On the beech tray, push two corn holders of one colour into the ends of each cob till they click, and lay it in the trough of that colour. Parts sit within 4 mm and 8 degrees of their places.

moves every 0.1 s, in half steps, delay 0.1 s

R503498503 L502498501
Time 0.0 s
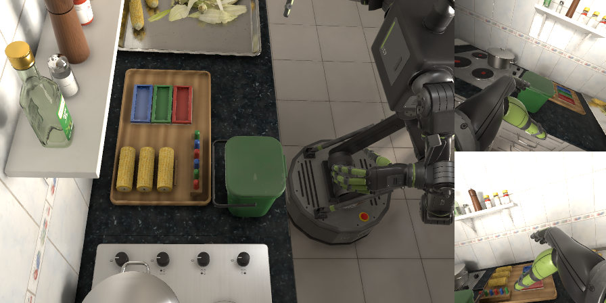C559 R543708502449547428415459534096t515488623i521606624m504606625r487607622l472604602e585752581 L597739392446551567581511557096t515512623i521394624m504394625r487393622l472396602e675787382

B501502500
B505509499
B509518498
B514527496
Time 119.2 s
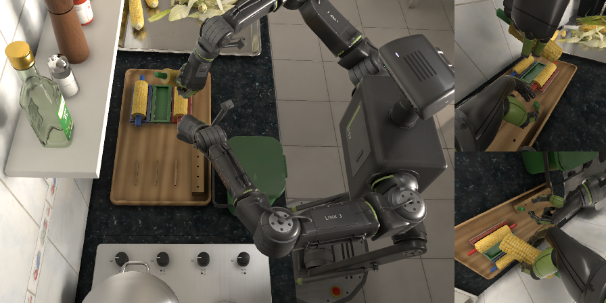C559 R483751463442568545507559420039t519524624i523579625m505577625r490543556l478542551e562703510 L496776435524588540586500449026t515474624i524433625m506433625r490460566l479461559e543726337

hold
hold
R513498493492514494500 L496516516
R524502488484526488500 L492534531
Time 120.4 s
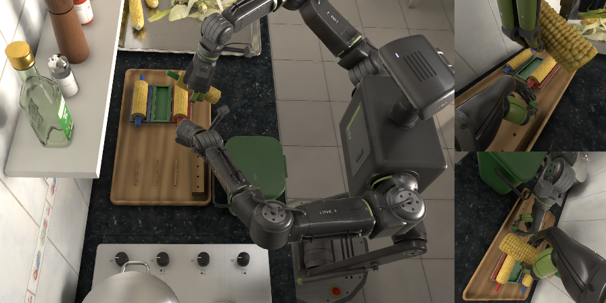C559 R496754459483589541477537410039t519524624i523579625m505577625r490543556l478542551e562704510 L494789440524588540586500449014t516469624i524440625m506441626r490460566l479461559e542732343

R528502489483532484500e503502505 Li500504500
R528504489483530484500e504506509 Li500504500
R528504489483530484500 Li500504500
R526506487483532484500 L503494497i500505500
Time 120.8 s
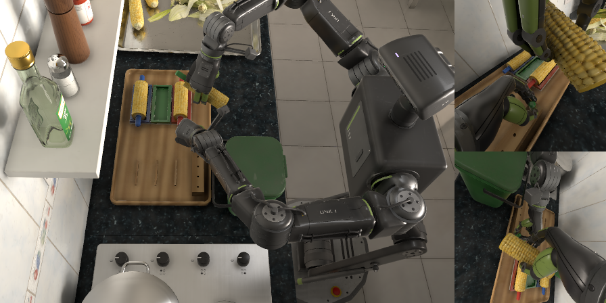C559 R502756456503595532461530413039t519524624i523579625m505577625r490543556l478542551e564704512 L494788440524588540586500449013t515470624i524444625m506441626r490460566l479461559e542732343

R523508486481532484500 L503478497i500505500
R520510482482530486500 L501458498502500499500t501492498i499502498m500504498r500500499
R511510480484530486500 L500444492510500497500t502486497i499503498m500506498r500500497l501500497
R503512479483532484500 L495438483518500497500m500505498
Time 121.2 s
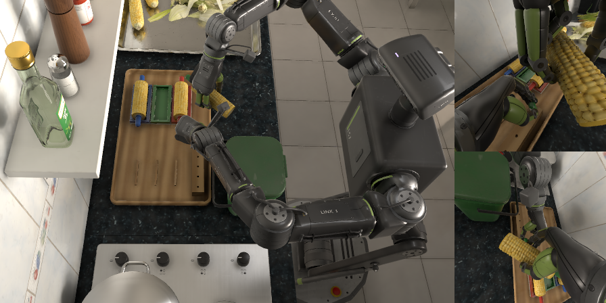C559 R507758453520597516445525421039t518524624i523579625m505577625r490543556l478542551e565706515 L494783440524588541586500449010t515470624i524447625m506442625r490460566l479461559e542730343

R488512478483532484500e487510491 L488442468528500495500t502487496i499505498m500506497r500500497
R478512481483530484500e487510489 L481448459533502493500t501486495i498508497m499509496r500500497l501500497
R474510486481530484500 L475454451535502493500t501484494i497509496m499510495
R475508490482532486500 L474458449537502492500t502481493i497510496m499511495r500500497
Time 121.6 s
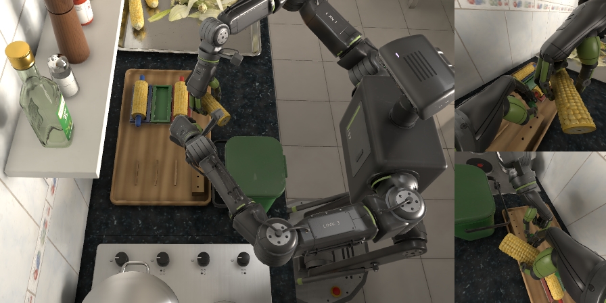C559 R504762448534594498430524432039t518524624i523579625m505577625r490543556l478542551e563708514 L491771433527577558586508449008t515467624i524446625m506442625r490460562l479461555e544735334

R473504493484532486500 L474460449537502492500t502479492i497511495m500511494r500500497l500500498
R473506493484532486500 L474462449535502493500t502478492m500512494
R471506493482532486500 L474464447535502493500t502481493i498510496m500510495r500499497l500499498
R471506493481530484500 L472466447537500492500t502479493m499511495e510546497
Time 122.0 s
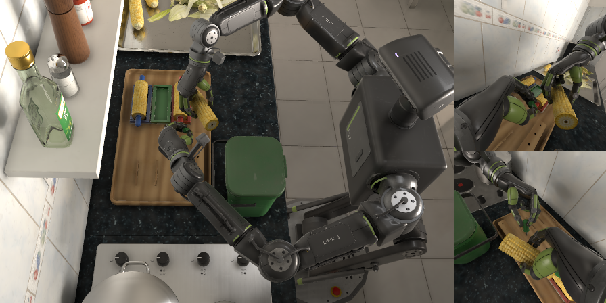C559 R498764446541588477419525447039t518524624i523579625m505577625r490543556l478542551e561712513 L485762423532557576586517451007t515467624i523446625m506443625r490460559l479461553e547747327

R473504493483530484500 L472466447537500492500t502481493i499509496m499510495l500499499e507540504
R474506494484532486500 L472468447535502493500t501484495i499508497m500509496r499499499l500499499e504534514
R474506494484532486500 L472470447536502495500t502482493i498509496m500510495e500534523
R472506497483532484500 L471472454536502495500t501484495i498508497l500499499e497534536
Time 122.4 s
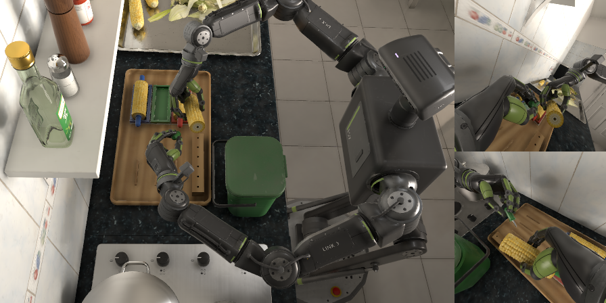C559 R491765444544579456411529464039t518524624i523579625m505577625r490543556l478542551e559716512 L478755412535534587586525456007t515467624i524446625m506442625r490459557l479459551e549756326

R474506494483530484500 L475482469533500493500t501482494i498509497r500499499e491532546
R474506494482532486500 L483494490527500493500t502479492i498510496m499512494e492528550
R476506494482532486500 L495506512515502496500t502478491i497511495r500498499
R478508493484530486500 L506510523t501485495i498507497m500509496
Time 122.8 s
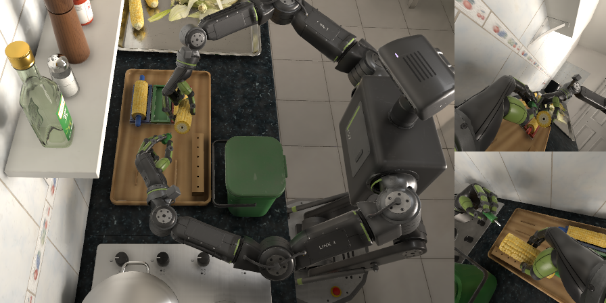C559 R485766442540567437409536481039t518524624i523579625m505577625r490543556l478542551e557719511 L473752407536513592587531462007t515467624i524446625m505443625r490458556l478459551e549763334

R488502495490518492500 L509504518
R499498496
Rt503530489m501485495
hold
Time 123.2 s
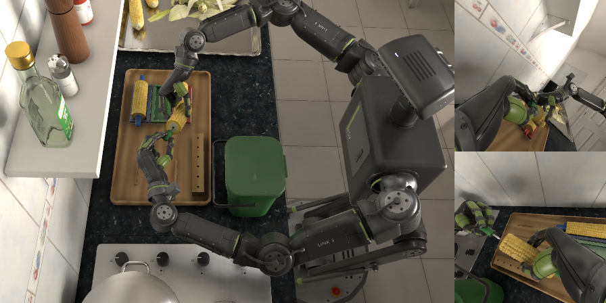C559 R482767441536560429409540488039t518524624i523579625m505577625r490543556l478542551e557721512 L474753410537512592587531461007t515467624i523446625m506442625r490457556l478459551e549764337

L504498499500498500500
L507500504497492505500
L511502510494488508500
L509502510
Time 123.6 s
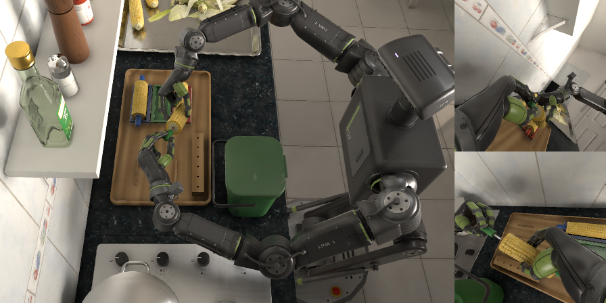C559 R482767441536560429409540488039t518524624i523579625m507577625r490543556l478542551e557721511 L474754411533514593588532464007t515467624i523446625m506442625r490457556l478459551e550766335

L506502509499498502500
L504502507
L506502509
R502498499499500498500 L506502509
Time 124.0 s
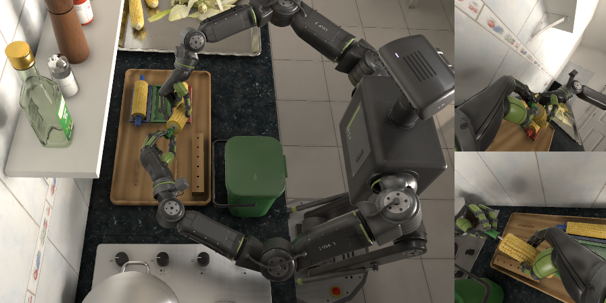C559 R482767441536561429409540488039t518524624i523579625m507577625r490543556l478542551e557721511 L474754413531516594588533466007t515467624i523446625m506442625r490457556l478459551e551767334

L506502507
L505500505
R503494497t504530489
Lt501483494i498508496m500510494
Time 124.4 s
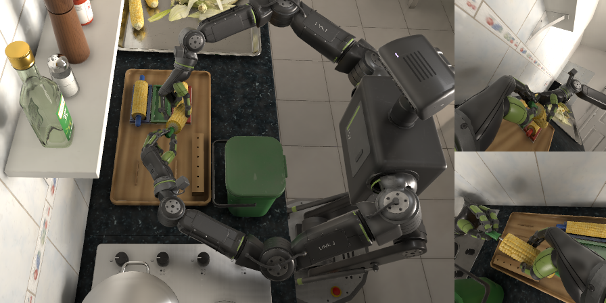C559 R482768441537560429410541488039t518524624i523579625m507577625r490543556l478542551e556721511 L475755414531516594588533466007t515467624i523446625m506442625r490457556l478459551e551768335

Lt502481493i498509496m499512494
Lt502478492i498510496
L505496503496500501500
L505496505491498504500m500512494
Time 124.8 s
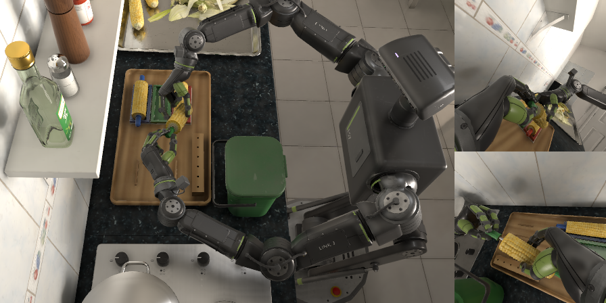C559 R482768441537560429410541488039t519524624i523579625m507577625r490543556l478542551e556721511 L475755414531516594588533466007t515466623i524446625m505443625r490457556l478459551e551768335

L508498506
L508502508
L506502509
hold
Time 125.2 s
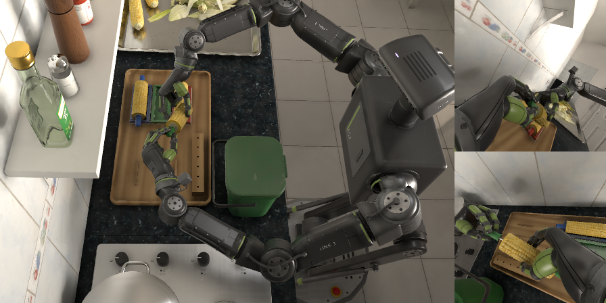C559 R482768442537560429410541488039t518524624i523579625m507577625r490543556l478542551e556721511 L475755415529520593588533465007t515466624i524446625m506443625r490457556l478459551e551767334

hold
hold
Lt501489497i498505498m500506497
Lt500499500i500501500m500501500
Lt500502500i500498500m500498500
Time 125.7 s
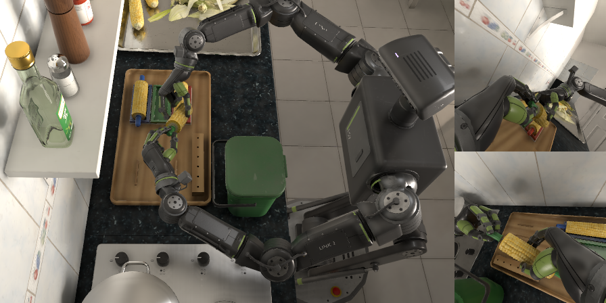C559 R482768442537560429410541488039t519524624i523579625m507577625r490543556l478542551e556721511 L475755416529520593588533465007t515466624i524446625m506442625r490457556l478459551e551767334

Lt500504500i500496500m500496500
Li500495500m500496500
L504498499t500503500
Lt501500500i500494500m500498500r500501502l500501502
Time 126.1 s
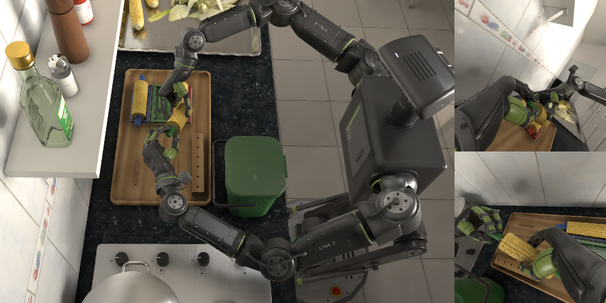C559 R482767441537560429410541488039t520524624i523579625m507577625r490543556l478542551e556721511 L475756416530520593588533465016t515471624i524442625m506438625r490457556l478459551e551767334

Lt500499500m500498500r500502506l500502505
L504496499494500502500t500500501i500496500m500498500r500501504l500501504
L505498503485498504500r500502506l501502503
L503498505479498507500t500497500i500501500m500501500r500501506l501501505
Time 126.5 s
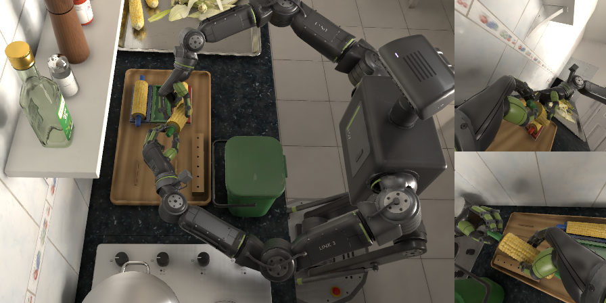C559 R482767441537560429410541488039t520524624i523579625m507577625r490543556l478542551e556721511 L476756416529523593587533464019t515471624i524437625m506436625r490458560l478460555e550767334

L503498505477498508500t500498500i500501500r500501504
L505496505481498507500r500500502
Lr500500501
hold
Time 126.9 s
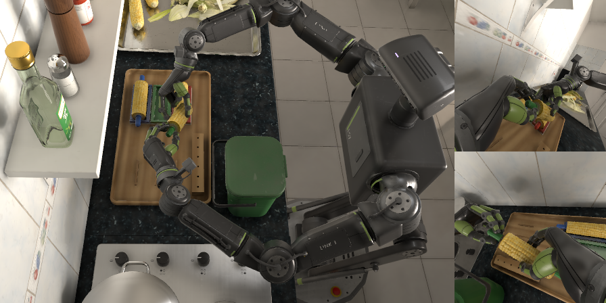C559 R482767441537560429410541488039t520524624i523579625m507577625r490543556l478542551e556721511 L476756418527538589586531461017t515469625i524437625m506437625r490459565l479461559e549762331

hold
L502498499500500500500t500494500i500504500m500505500
hold
Lt500494500i500504500m500505500
Lt500500499i500504500m500500499
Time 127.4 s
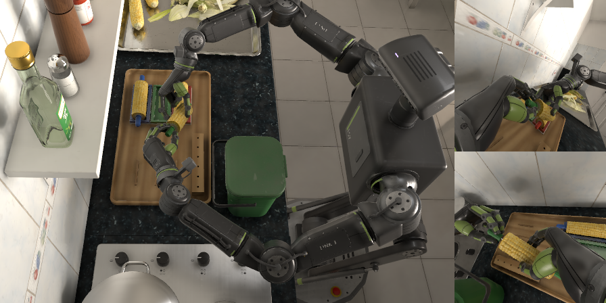C559 R482767441537560429410541488039t520524624i523579625m507577625r490543556l478542551e556721511 L476757418527538589587531461011t515466625i524441625m506440626r490459566l479461560e549761331

Lt500500499i500504500
Li500505500m500500499
Li500505500
Lt500494498i499502499m500502499
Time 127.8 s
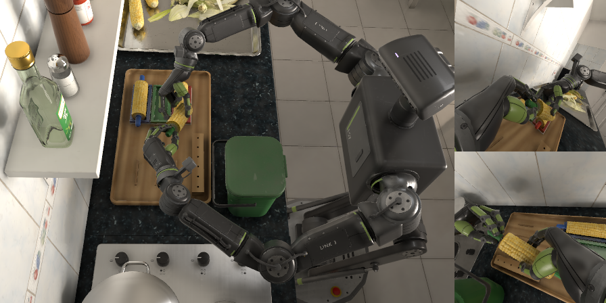C559 R482767441537560429410541488039t520524624i523579625m507577625r490543556l478542551e556721511 L476756418527538589586531461010t515467625i524445626m506439625r490459566l479461560e549761331

Lt501484495i498505497m500506497r500500497l500499498
Lt502480494i498506497m500508497l501500497
L505500503t502479492i498509496m500509496r500500497
L506504509t502481493r500500497l501499497
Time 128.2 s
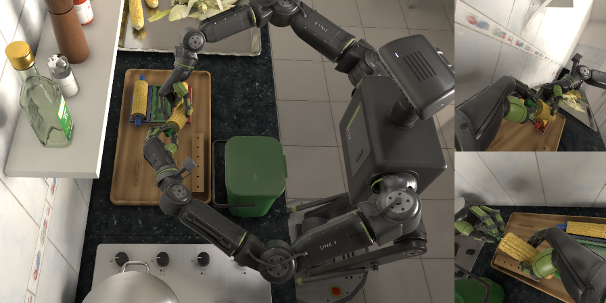C559 R482767441537560429410541488039t520524624i523579625m507577625r490543556l478542551e556721511 L476757418527538589587531461007t515464624i524445625m506439625r490459564l479461557e549761331

L510510516499502498500m499511496r500500497l501500497
L512518524t502479492i497510496m499512495
L514522529501504498500t503477490i497511495m499514494r500500497l500500498
L515526535t503474489i497512495m500514494l500500498
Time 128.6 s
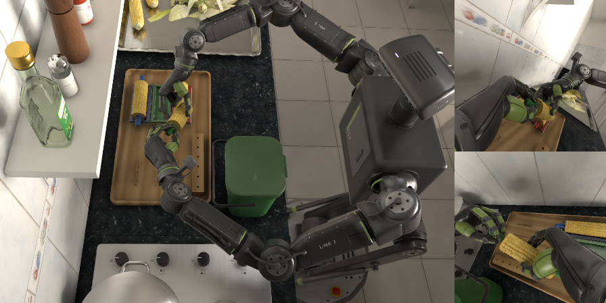C559 R482768443537560429410542489039t517524624i523579625m506577625r490543556l478542551e557721512 L476758420527538589587531461005t516463624i524446624m506440624r490460560l479461554e549762332

L517524535r500499497
Rt506531489m500485496 L515520527t501474488l500499498
Rt503530490 L516516523t501473488
R503482479497498503500 Lr499499499
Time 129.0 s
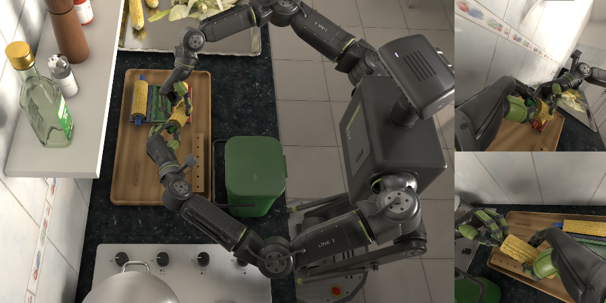C559 R482769444537561430410542490039t515524624i522579625m505577625r490543556l478542551e557722512 L477761423527537589587531461005t517463624i524447624m506440624r490459558l479460552e549764334

L511506512
L505494497498502501500m499513495r500499499l500499499e496488499
L502486485498500501500
L499482480
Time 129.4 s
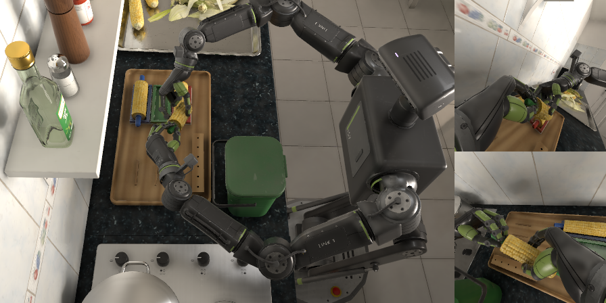C559 R482769443536561429410542490039t514524624i522579625m505577625r490543556l478542551e557721512 L477759422527537589586531460004t517463624i524446625m506440624r490458557l478459551e549763334

Rt502530489 L500486484498500501500
R503494497 L499490490
Lt501481492i498509496m500510495r499499499l500499500
Lt501479491i497510496m500511495
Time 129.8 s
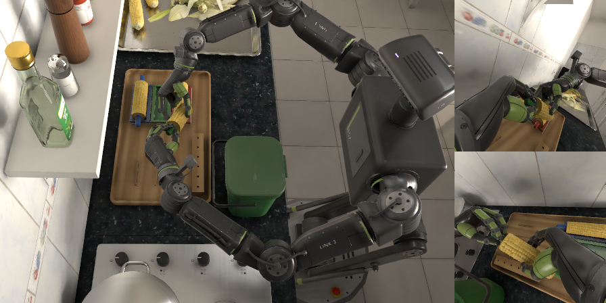C559 R482767441536560429410541489039t517524624i523579625m506577625r490543556l478542551e556721511 L476758420527538588586531460004t517463624i524446625m505440625r490458556l478459551e549761332

Lt501476489i497511495m500512494
Rt499530490 L501496498t500488496i498506498m500506498
L504498499t500499500i501500500m500500501r501501500l500501500
L504500501t500502500i501498500m500498500
Lt500504500i500496500m500496500
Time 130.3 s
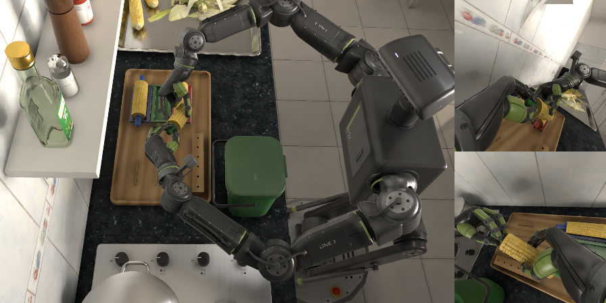C559 R482767441536560429410541489039t516524624i523579625m506577625r490543556l478542551e556721511 L476758420527538588586531460007t517465624i524445625m505439625r490458556l478458551e549761332

L502498499t499508499i500489500m500491499r500501502l501501502
Lt498509499i500487500m500492500r500501504l501502505
Lt498508499i500491500m501497500r500501507l501501504
L503496497t498505500l501502504
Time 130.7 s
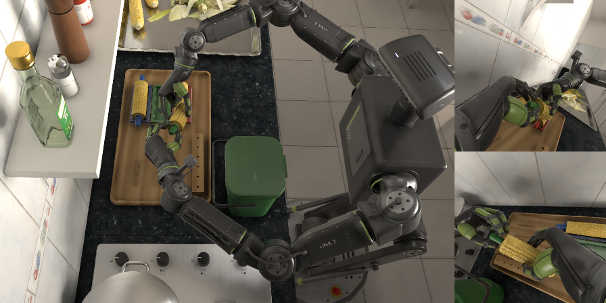C559 R482768441536560429410541489039t514524624i523578625m506577625r490543556l478542551e556721511 L476758420527538588587531460023t517472624i524436625m505432625r491459558l478460552e549761332

L502494493t499500501r499501504l500501504
L500490485t500498501r500501503
L499488482r500500502l500499503
L499488482t500498500r500500502l501500502
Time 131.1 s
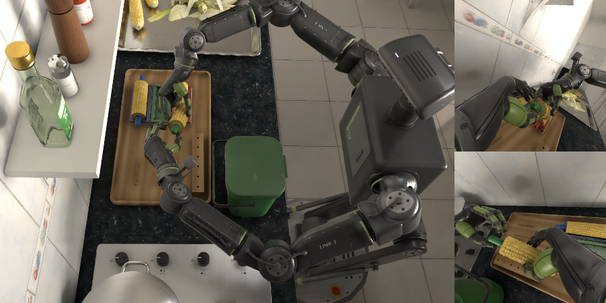C559 R482767441536560429410541488039t512523624i523577625m506578625r490543556l478542551e556721511 L476757418527538588586531460028t515475624i524432625m506433625r490460564l478461558e549761331

L498486478
R502498501501500502500 L497484472t500505500i500495501m500494501
R495504514506498507500e498494494 L500484467498496501500t500517500i500483501m500482501
R487510530514498513500t506531489i499484497e499494496 L504484462495492497500t500517500i500483500
